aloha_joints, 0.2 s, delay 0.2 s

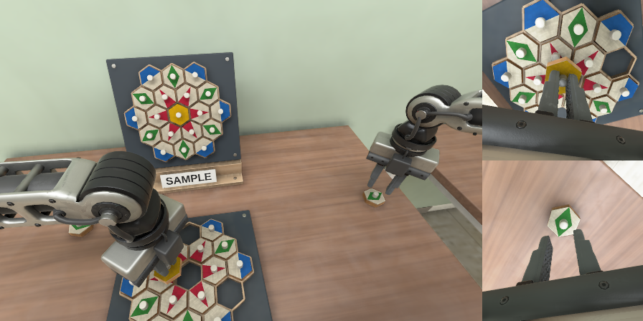R joints 97 66 -116 97 -89 71 -110, 431 -366 63, -1 0 -100, -63 -77 0, 29. L joints 71 39 -88 132 -107 92 -29, 288 106 80, 0 0 -100, 85 -52 0, 11. Torso joints 387. Base. Camera 121 -8 483, 71 -7 -70, -9 -100 0
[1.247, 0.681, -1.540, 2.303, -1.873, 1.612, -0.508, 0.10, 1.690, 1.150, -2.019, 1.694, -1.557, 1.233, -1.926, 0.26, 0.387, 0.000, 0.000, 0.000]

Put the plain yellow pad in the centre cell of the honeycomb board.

[1.208, 0.563, -1.573, 2.230, -1.933, 1.606, -0.421, 0.00, 1.682, 1.148, -2.021, 1.673, -1.562, 1.225, -1.929, 0.26, 0.387, 0.000, 0.000, 0.000]
